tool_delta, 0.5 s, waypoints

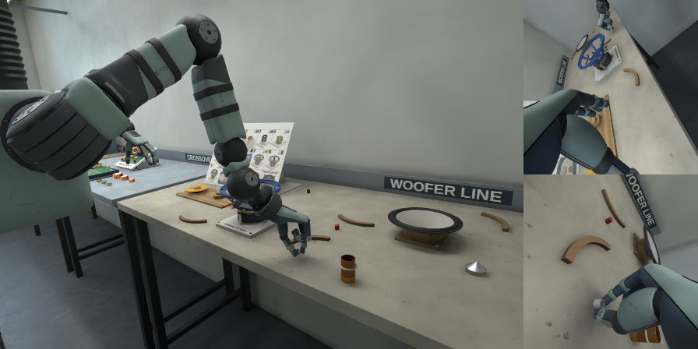R 59 329 614, 14 98 -17, 92 -6 40, 0, tips 12 31 104, 13 49 105, 6 37 57, -8 35 50. L -447 179 1043, 1 100 1, -92 1 39, 81, tips 13 18 100, 17 -93 103, 3 -97 101, -11 -97 98. Base. Camera 351, -2 23 97, 100 7 0

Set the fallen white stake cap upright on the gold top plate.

R501500504499480499501t500503499i500496499m500500500r500499499 L500500500t500500500i500497498m500501500r500499500 B500500500
